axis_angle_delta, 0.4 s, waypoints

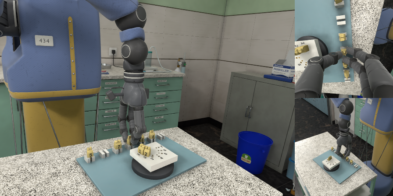R 578 157 905, 4 0 -100, -100 1 -4, 3, tips 0 -14 176, 15 16 178, -15 6 176. Base. Camera 1118 -103 1201, -84 48 -27, 48 88 6

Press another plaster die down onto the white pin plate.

position: 0.3 0.0 2.4; rotation: 0.09 0.22 -0.97 1.3; gripper: 0.0; thumb: 0.0 0.7 -0.3; index: 0.0 -0.9 -0.3; middle: 0.0 0.0 0.0
base: 0.0 0.0 0.0
